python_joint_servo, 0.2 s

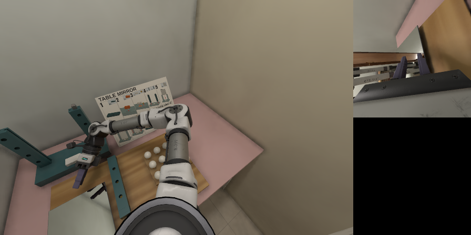R joints 21 87 -106 100 -34 67 -33, 514 332 104, -75 41 -52, 63 22 -74, 28. Torso joints 665. Base. Head -12 44. Camera 250 -16 660, 70 -14 -70, -20 -98 0
arm.servo_j([0.362, 1.513, -1.843, 1.740, -0.595, 1.161, -0.583])
arm.gripper.move(0.028)
torso.move(0.665)
base.move(0.000, 0.000, 0.000)
head.move(-0.204, 0.776)

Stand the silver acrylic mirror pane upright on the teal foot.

arm.servo_j([0.359, 1.501, -1.853, 1.731, -0.604, 1.158, -0.592])
